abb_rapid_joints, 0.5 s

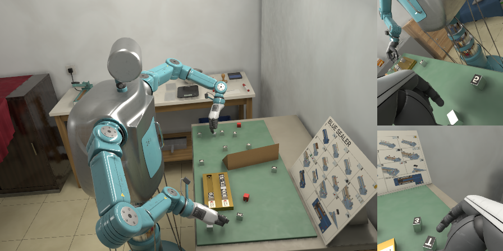R joints 62 65 -109 132 -17 -64 160, 413 -211 45, 43 55 -71, 79 -61 0, 22, tips 15 21 124, 15 73 125, 7 44 74. L joints 83 79 -103 88 128 -72 -108, 349 421 57, 0 0 -100, 22 98 0, 23, tips 15 -21 124, 16 -73 125, 6 -44 74. Torso joints 355. Base. Camera 498 -1062 912, -17 86 -48, 99 14 -10
T_ROB_R: MoveAbsJ [62.1,65.2,-108.6,131.8,-17.3,-64.3,160.1], vmax, fine, tool0;
T_ROB_R: g_MoveTo 21.8;
T_ROB_R: Set_thumb [14.8,21.4,123.9];
T_ROB_R: Set_index [15.2,72.7,125.0];
T_ROB_R: Set_middle [6.6,43.6,73.5];
T_ROB_L: MoveAbsJ [83.2,79.1,-103.1,87.7,127.5,-72.5,-108.3], vmax, fine, tool0;
T_ROB_L: g_MoveTo 22.5;
T_ROB_L: Set_thumb [15.0,-20.7,123.9];
T_ROB_L: Set_index [15.5,-72.9,125.2];
T_ROB_L: Set_middle [6.1,-43.6,73.9];
Set_torso [354.6];
Set_base [0.0,0.0,0.0];

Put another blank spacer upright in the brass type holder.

T_ROB_R: MoveAbsJ [80.2,45.7,-105.1,128.4,31.5,-94.3,129.5], vmax, fine, tool0;
T_ROB_R: Set_thumb [14.9,21.2,123.9];
T_ROB_R: Set_index [15.1,72.8,125.0];
T_ROB_R: Set_middle [6.6,43.8,73.1];
T_ROB_L: MoveAbsJ [83.2,79.1,-103.1,87.8,127.5,-72.4,-108.2], vmax, fine, tool0;
T_ROB_L: g_MoveTo 22.7;
T_ROB_L: Set_thumb [15.1,-21.4,123.9];
T_ROB_L: Set_index [15.4,-72.2,125.1];
T_ROB_L: Set_middle [5.8,-43.6,73.3];
Set_base [-0.1,0.2,0.0];
